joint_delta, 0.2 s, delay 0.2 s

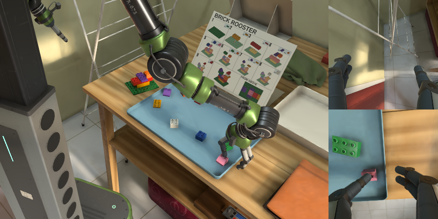R joints 83 22 46 19 -104 28, 166 -636 42, 0 0 -100, -37 -93 0, 49, tips 0 -34 145, 12 33 146, -12 33 146. L joints 18 -12 110 29 -92 27, 487 280 194, 66 10 -74, -42 -78 -47, 126, tips 0 75 145, 12 -74 147, -12 -74 147. Torso joints 816. Base. Camera -657 -661 951, 71 25 -66, 36 -93 4

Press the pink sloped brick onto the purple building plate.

R489467561509477519501t500500500i500500500m500500500 L499500500500500500500 B500500500
